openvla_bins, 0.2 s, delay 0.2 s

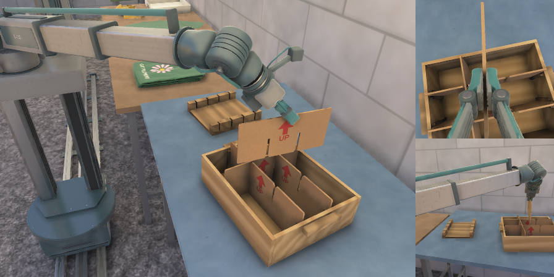R 188 -51 727, 65 48 59, 31 55 -78, 3. Camera 1484, 0 -82 -57

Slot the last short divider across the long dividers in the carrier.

129 138 131 128 126 127 0
